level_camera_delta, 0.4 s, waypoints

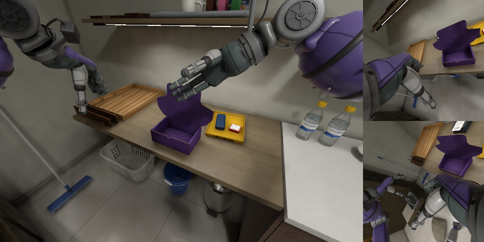R -4 107 301, -84 27 -46, -24 58 78, 96, tips 15 -12 123, 21 106 124, 4 106 125, -13 107 122. L -236 174 356, 0 100 0, 4 0 -100, 96, tips 15 12 123, 21 -106 124, 4 -106 125, -13 -107 122. Base. Camera 532, 0 57 82, 100 0 0

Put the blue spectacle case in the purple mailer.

R504446584413540577500t500500500r500500500 L500500500
